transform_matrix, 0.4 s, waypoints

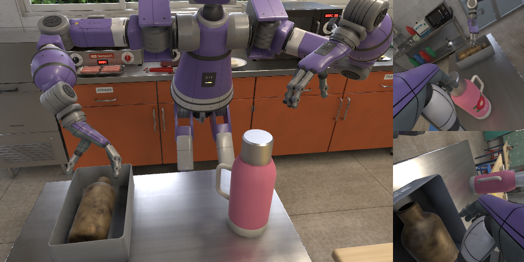R 423 -380 142, 59 -13 -80, -1 99 -17, 96, tips 15 -16 121, 21 108 123, 4 108 125, -13 109 121. L 451 179 348, 1 -1 -100, -26 97 -1, 96, tips 15 11 123, 21 -104 125, 4 -105 125, -13 -105 122. Base. Camera 1068 -177 633, -86 11 -50, 13 99 0
right matrix: -0.808 -0.008 0.589 0.423 -0.105 0.986 -0.131 -0.380 -0.579 -0.168 -0.798 0.142; gripper: 0.096; thumb: 0.015 -0.016 0.121; index: 0.021 0.108 0.123; middle: 0.004 0.108 0.125; ring: -0.013 0.109 0.121
left matrix: -0.966 -0.258 0.010 0.451 -0.258 0.966 -0.007 0.179 -0.008 -0.010 -1.000 0.348; gripper: 0.096; thumb: 0.015 0.011 0.123; index: 0.021 -0.104 0.125; middle: 0.004 -0.105 0.125; ring: -0.013 -0.105 0.122
base: 0.000 0.000 0.000

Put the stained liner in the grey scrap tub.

right matrix: -0.849 0.069 0.524 0.382 -0.008 0.990 -0.143 -0.379 -0.528 -0.126 -0.840 0.213; thumb: 0.015 -0.015 0.122; index: 0.021 0.108 0.124; middle: 0.004 0.108 0.124; ring: -0.013 0.108 0.121
left matrix: -0.966 -0.258 0.011 0.451 -0.258 0.966 -0.007 0.179 -0.009 -0.009 -1.000 0.348; index: 0.021 -0.105 0.125
